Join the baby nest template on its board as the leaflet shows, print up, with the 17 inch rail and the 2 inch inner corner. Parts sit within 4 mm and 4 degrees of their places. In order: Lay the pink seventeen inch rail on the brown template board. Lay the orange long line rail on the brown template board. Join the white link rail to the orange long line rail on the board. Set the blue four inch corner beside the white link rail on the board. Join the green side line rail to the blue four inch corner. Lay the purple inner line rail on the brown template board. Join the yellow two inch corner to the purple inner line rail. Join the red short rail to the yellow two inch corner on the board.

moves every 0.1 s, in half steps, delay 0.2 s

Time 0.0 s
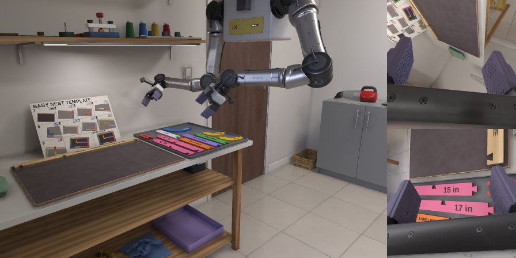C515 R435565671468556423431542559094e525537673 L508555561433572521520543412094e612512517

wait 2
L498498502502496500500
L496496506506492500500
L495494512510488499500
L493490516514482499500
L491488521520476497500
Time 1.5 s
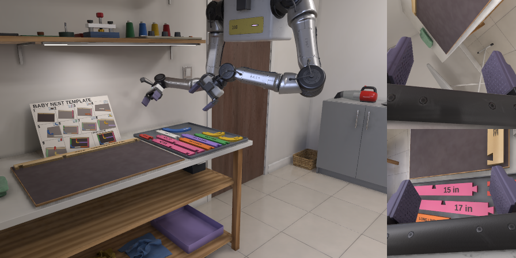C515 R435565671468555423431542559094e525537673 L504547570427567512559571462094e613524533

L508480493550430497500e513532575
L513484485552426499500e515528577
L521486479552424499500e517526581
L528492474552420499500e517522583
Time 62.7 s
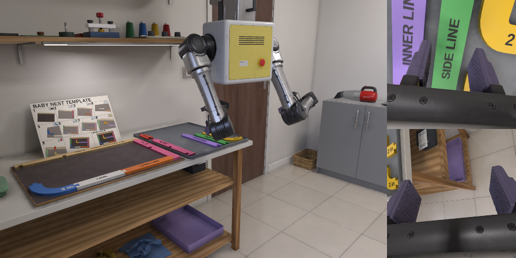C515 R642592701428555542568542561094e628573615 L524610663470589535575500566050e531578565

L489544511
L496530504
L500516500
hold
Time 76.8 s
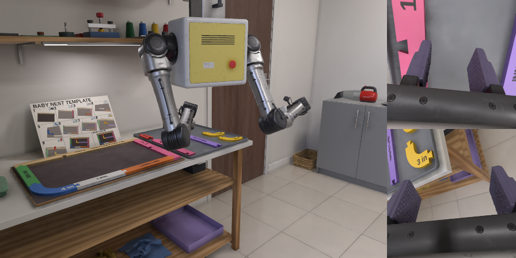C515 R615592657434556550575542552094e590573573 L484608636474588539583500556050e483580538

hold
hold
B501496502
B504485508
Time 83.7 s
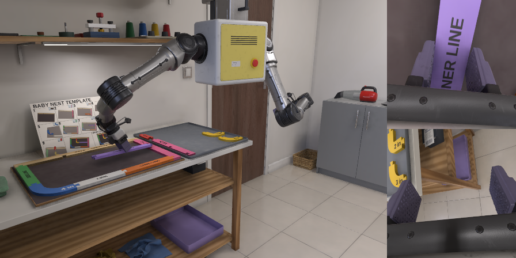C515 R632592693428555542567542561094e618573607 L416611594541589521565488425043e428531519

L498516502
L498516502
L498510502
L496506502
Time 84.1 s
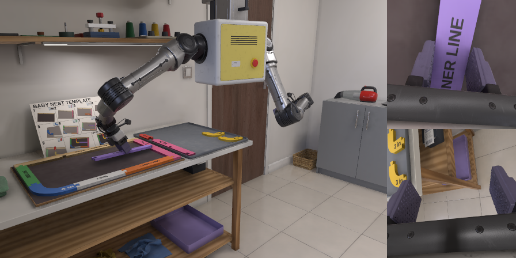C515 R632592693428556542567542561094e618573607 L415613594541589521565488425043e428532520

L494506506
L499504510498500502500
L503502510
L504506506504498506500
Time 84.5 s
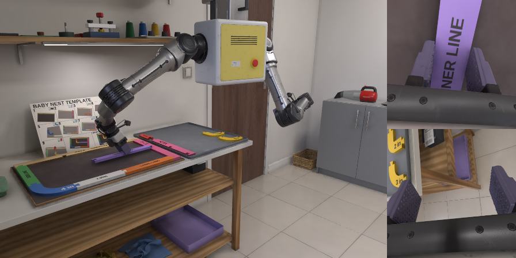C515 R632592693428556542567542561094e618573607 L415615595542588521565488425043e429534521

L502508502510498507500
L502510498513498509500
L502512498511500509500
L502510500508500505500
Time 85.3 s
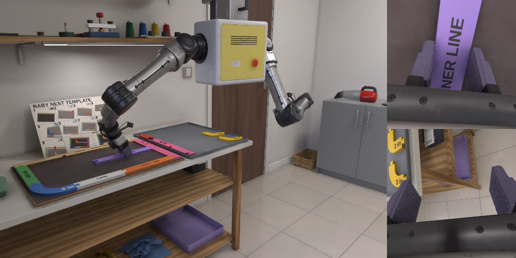C515 R632592693428555542567542561094e618573607 L416617595535589529565500424043e432536518

hold
hold
L502504498500500498510
L502504498500500498507
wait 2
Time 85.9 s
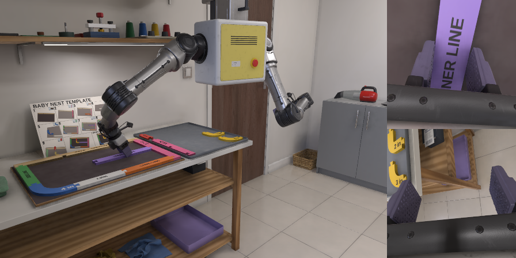C515 R632592693428555542567542561094e618573607 L416617595535589530565500424043e432536518

L500496500500500500500
L500478500
L502456504
L516444527
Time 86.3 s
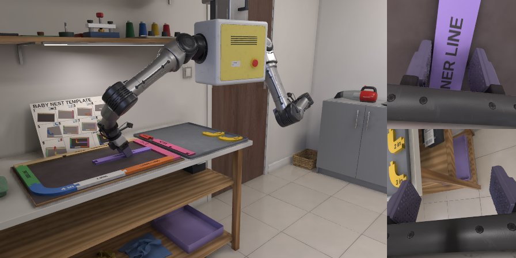C515 R632592693428555542567542561094e618573607 L416617595535589530565500424050e432534518

L536446556
L558466586
L575486603e499560546
L583496609502500498500e512584557
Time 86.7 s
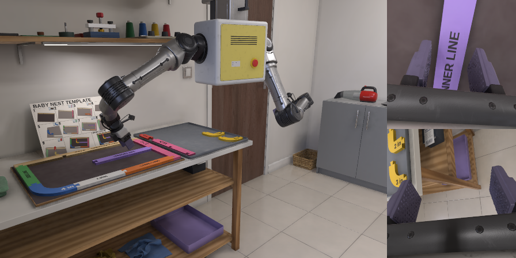C515 R632592693428555542567542561094e618573607 L419607600535589530565500424050e429531518

L585498607e520590565
L587500603
L593500600
L596500596
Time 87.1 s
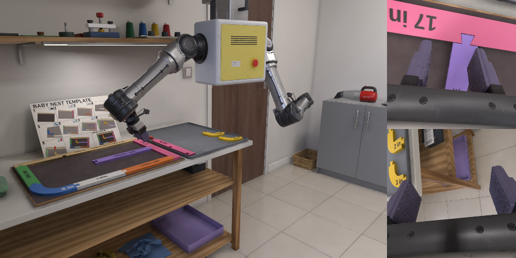C515 R632592693428556542567542561094e618573607 L436605622536588530565499424050e431546529

L600500592502498498500e545578583
L604500588e554574585
L606500585e558566586
L607500581e560558586
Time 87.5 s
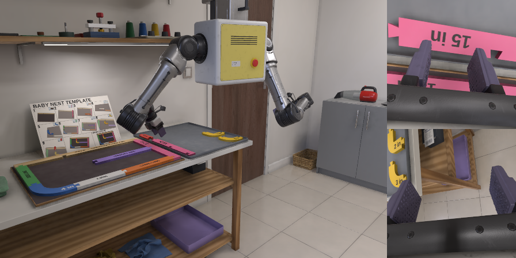C515 R632592693428556542567542561094e618573607 L456605643536588531565499424050e438563547

L611500577e566550586
L615500571502500500500e569544582
L619500567e575536577
L620500562e577530575
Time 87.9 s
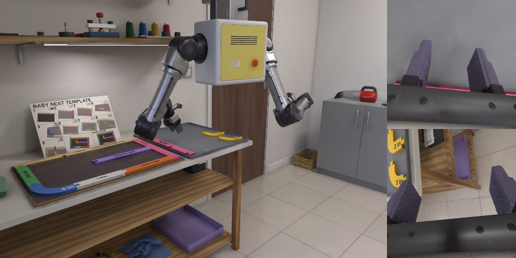C515 R632592693428556542567542561094e618573607 L479605660536588531566500425050e451576565

L622500560500500498500e581522573
L622500556e582518567
L623502550e584512561
L617508543502500500500
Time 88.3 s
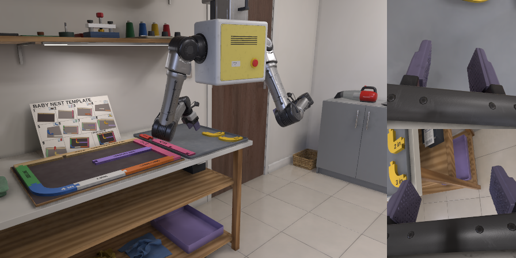C515 R632592693428556542567542561094e618573607 L505606673537587532566500425050e468583582

L606514535
L584522525
L559524516
L529516508
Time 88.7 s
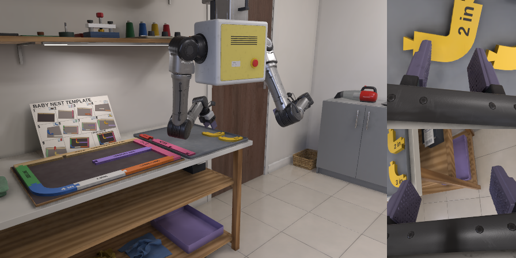C515 R632592693428556542567542561094e618573607 L530607683537587532566500425050e484584593

L508506501
hold
hold
hold
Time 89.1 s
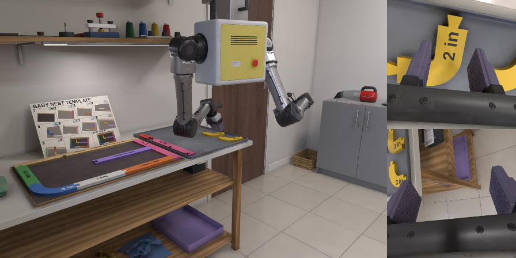C515 R632592693428556542567542561094e618573607 L538611685537587532566500425050e490584596

hold
L507520508
L513538515502500498500
L513540513
L506530504
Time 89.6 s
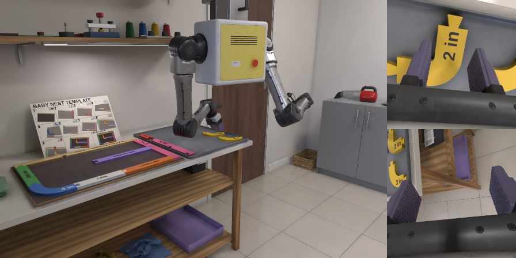C515 R632592693428555542567542561094e618573607 L538612685537587532566500425050e490584596

L500518500
hold
hold
L500498500
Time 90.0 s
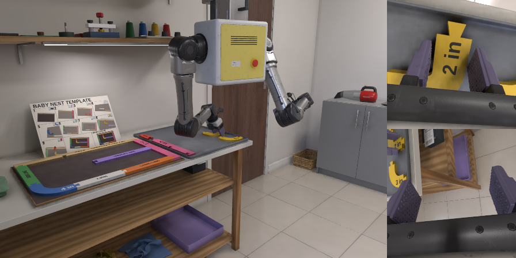C515 R632592693428556542567542561094e618573607 L540619687538586533566500425050e491584597

L500500500500498500460
L500500500500498500460
L500500500500500500460
L500500500500502500460
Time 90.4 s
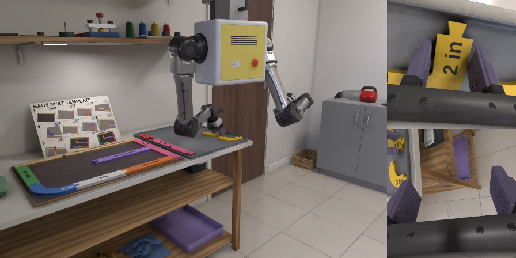C515 R632592693428555542567542561094e618573607 L540619687538586533566500425050e491584596

L500496500500500500490
L500478500500500500490
L496458498500500500490
L468450498
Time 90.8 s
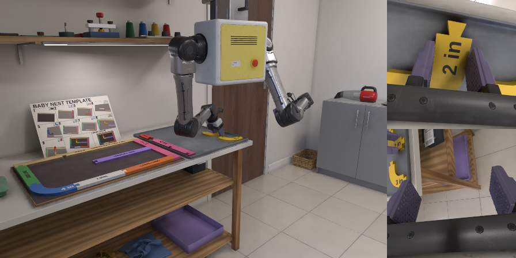C515 R632592693428555542567542561094e618573607 L540619687538586533566500425043e491584596

L433454494500500502500
L399470486e441500480
L381486482e430498468
L374498476500500502500
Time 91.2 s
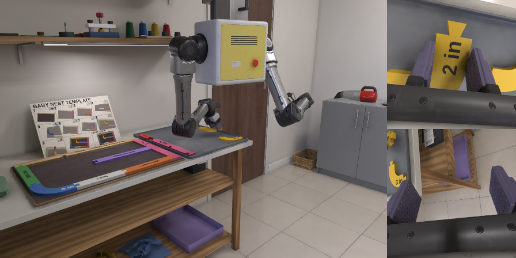C515 R632592693428556542567542561094e618573607 L533609687537587533566500425043e487584596

L374500474502500502500
L374502470502500502500
L376502466
L377500462500500502500e429480448
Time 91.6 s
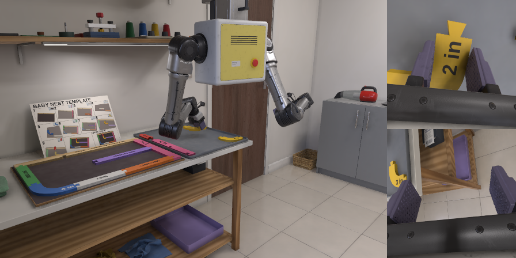C515 R632592693428555542567542561094e618573607 L508608682537587534566502425043e470583589

L379500458e432478446
L383502451502502502500e434472442
L382500447e436466438
L384500443502500504500
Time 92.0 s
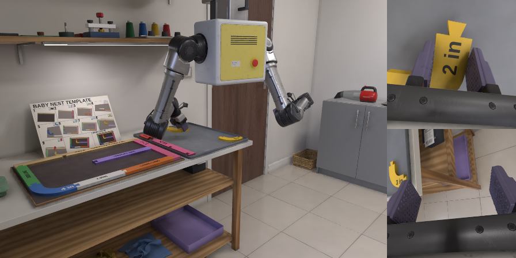C515 R632592693428555542567542561094e618573607 L478608673536587534566503425043e451577575

L386502439
L390502435
L391500431500500502500e456456433
L395500425
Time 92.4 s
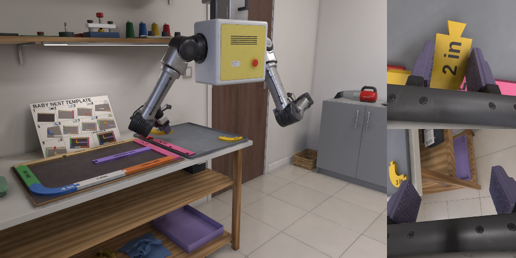C515 R632592693428555542567542561094e618573607 L457608662534587536565505425043e441571564

L401502420500500502500
L402500416502500502500
L406500412502500502500
L410500408e482444437
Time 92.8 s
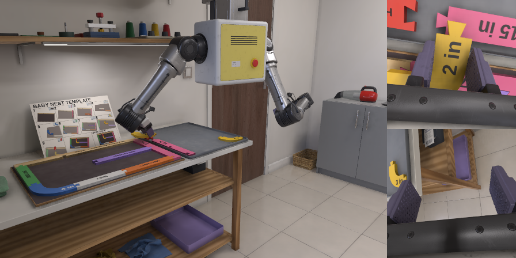C515 R632592693428555542567542561094e618573607 L434608647534587536565506424043e432560550

L414502405500500504500e488448441
L417502401e490446443
L421500399
L425500397500500502500
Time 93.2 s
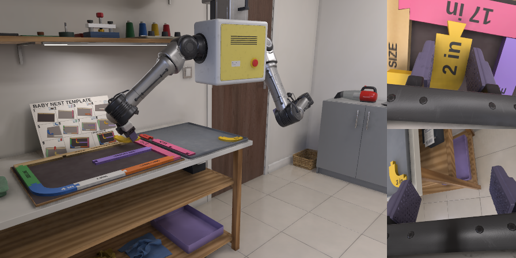C515 R632592693428555542567542561094e618573607 L415608628532587537565508425043e428548536

L429500392502502502500
L433500390
L437500388500500502500
L441502388
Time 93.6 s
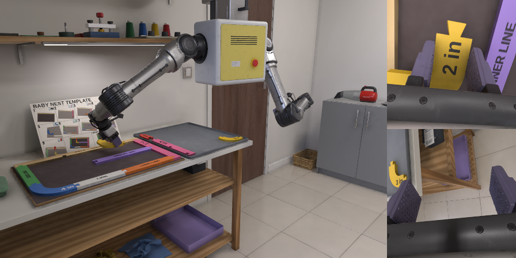C515 R632592693428555542567542561094e618573607 L397608603531587538564510424043e427535523

L445504385500500502500
L451508391
L460516400500500502500
L471520422
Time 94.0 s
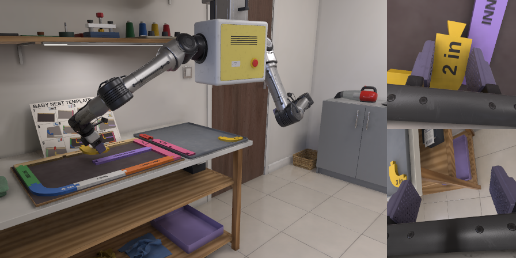C515 R632592693428555542567542561094e618573607 L384608579530587539564511424043e429531518

L480522443500500502500
L490514471
hold
hold
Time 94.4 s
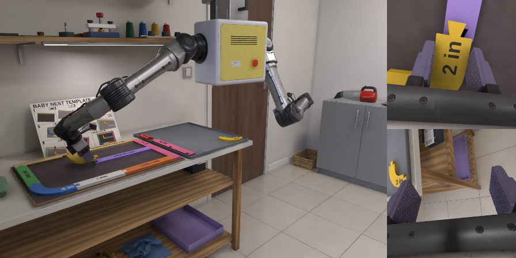C515 R632592693428556542567542561094e618573607 L378612564530587539564512424043e431532518

hold
L498506502
L496512502
L496514502
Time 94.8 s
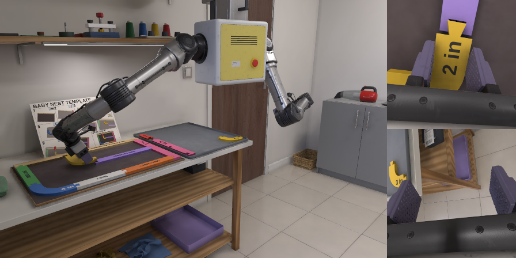C515 R632592693428556542567542561094e618573607 L378612563529587539564512424043e431533518

L500510500
L504508496
L510508493
L512508495
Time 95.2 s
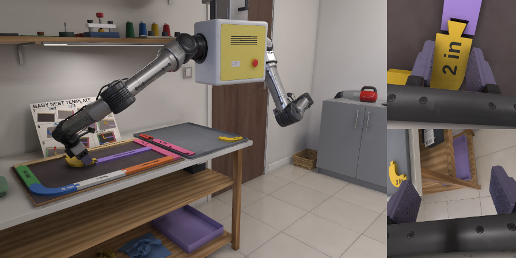C515 R632592693428555542567542561094e618573607 L378614564530587539564512424043e430534519

L512508501
L510510503494500494500
L508514503489500489500
L502512504491500489500
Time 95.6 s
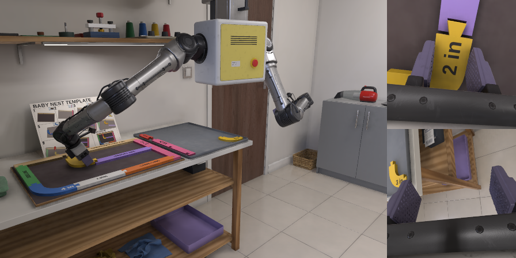C515 R631592693428555542567542561094e618573607 L379615563530587539564512424043e431535518

L498508502493500488500
L498508502495500492500
L500508502498502494500
L500504500
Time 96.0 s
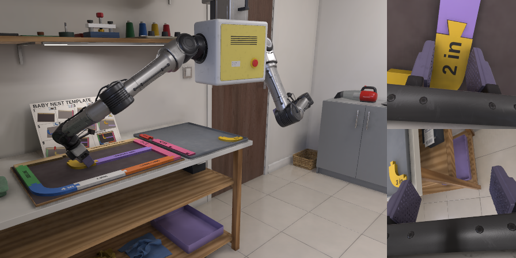C515 R632592693428556542567542561094e618573607 L379617564537587533565501424043e428536523

L500504498500500500500
hold
hold
L500504498500500500510
L500504498500500500507
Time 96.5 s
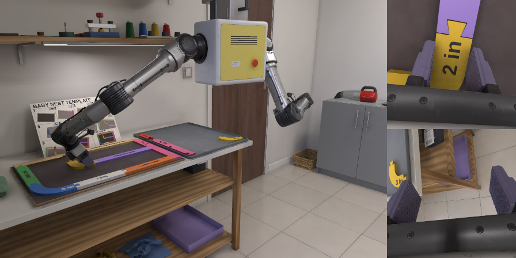C515 R632592693428555542567542561094e618573607 L379617564538586533565500424043e427536524

hold
hold
hold
hold
L500498500
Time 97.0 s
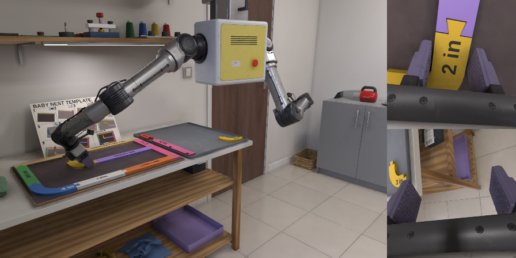C515 R632592693428555542567542561094e618573607 L379617563538586533565500424050e427536524

L500480500
L506460502500498500500
L532448506500492500500e527470450
L567450512500486500500e554474432
L601466520500480500500
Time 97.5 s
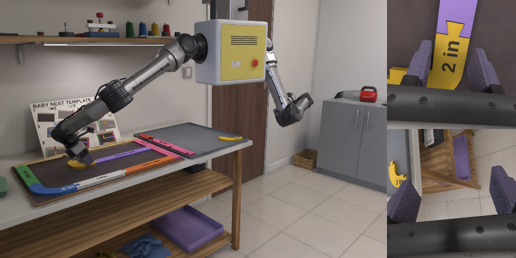C515 R632592693428555542567542561094e618573607 L379613564538586533565500424050e428533521

L620480528500474500500
L627492536502470498500e602516441
L627496540502468498500e622550460
L625500548502466500500e629560474
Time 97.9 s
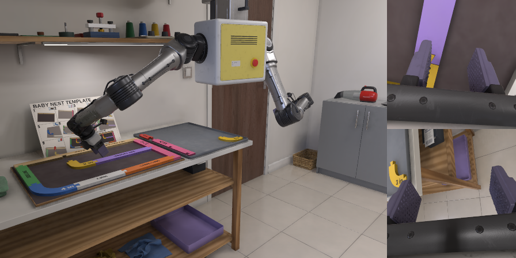C515 R632592693428555542567542561094e618573607 L401605568532587538577500436050e447530504

L620500556500464500500e611546485
L611500567500462500500e594536496
L605500575502460500500e591544508
L596500588502458500500e590562526
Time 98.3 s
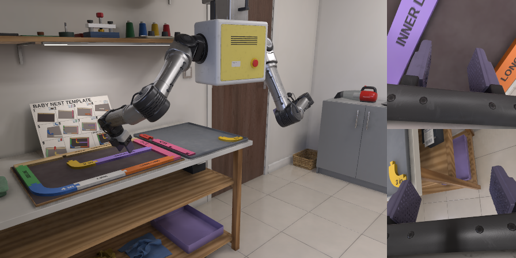C515 R632592693428556542568542561094e618573607 L424605577523587544589500454050e466539500

L585500599500456498500e591582550
L563500612500454498500
L544500621500452500500e568598598
L522500627500454500500e554598619
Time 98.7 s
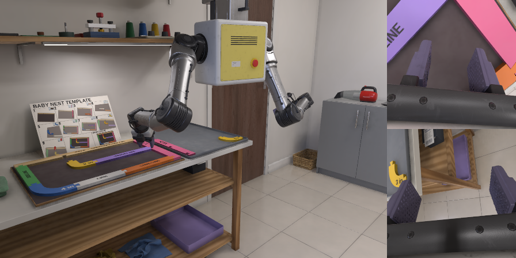C515 R632592693428556542568542561094e618573607 L444605595508587549599500483050e485551505

L504500630500456500500e547594639
L486500631500458500500e534584654
L474500630500460500500
L460500625500464500500
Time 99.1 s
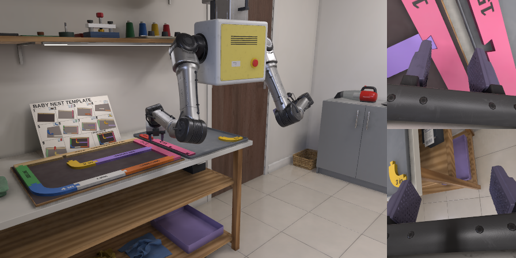C515 R632592693428556542568542561094e618573607 L451605621492587549599500517050e498572530

L452500621500466500500
L444502620500468500500
L441506616500468500500
L439512604498472502500
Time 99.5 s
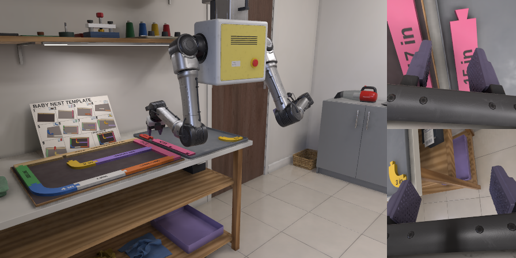C515 R632592693428556542567542561094e618573607 L442605651478587544589499546050e498585570

L442518592498476502500
L450522571500482500500
L463520550500488500500
L479514523500494500500
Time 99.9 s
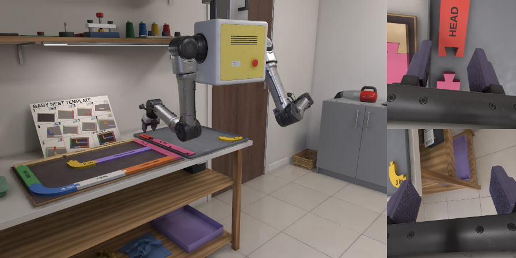C515 R632592693428555542567542561094e618573607 L431608671470587539579500561050e493585589

hold
hold
hold
hold
